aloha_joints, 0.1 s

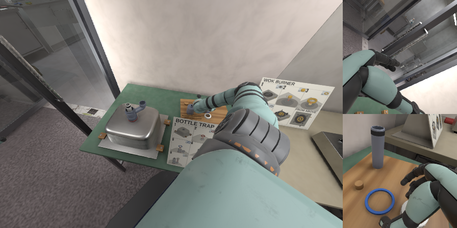R joints 16 77 -62 79 59 -83 -146, 261 -687 57, 35 -45 -82, -79 -61 0, 43, tips 13 1 100, 13 78 101, 5 36 63. L joints 15 33 -6 131 47 -54 131, 480 148 432, 43 -90 10, -88 -39 27, 81, tips 13 10 103, 18 -89 104, 3 -89 105. Torso joints 323. Base. Head -46 49. Camera 72 -57 708, 42 -47 -78, -72 -70 4
[0.269, 0.576, -0.110, 2.291, 0.823, -0.939, 2.284, 1.00, 0.013, 0.010, 0.103, 0.018, -0.089, 0.104, 0.003, -0.089, 0.105, 0.283, 1.347, -1.089, 1.374, 1.032, -1.447, -2.556, 0.54, 0.013, 0.001, 0.100, 0.013, 0.078, 0.101, 0.005, 0.036, 0.063, 0.323, 0.000, 0.000, 0.000, -0.802, 0.853]

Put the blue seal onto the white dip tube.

[0.270, 0.575, -0.111, 2.290, 0.823, -0.940, 2.284, 1.00, 0.013, 0.010, 0.103, 0.018, -0.089, 0.104, 0.003, -0.089, 0.105, 0.290, 1.310, -1.095, 1.296, 1.011, -1.400, -2.596, 0.54, 0.013, 0.001, 0.100, 0.013, 0.077, 0.101, 0.005, 0.036, 0.063, 0.323, 0.000, 0.000, 0.000, -0.801, 0.852]
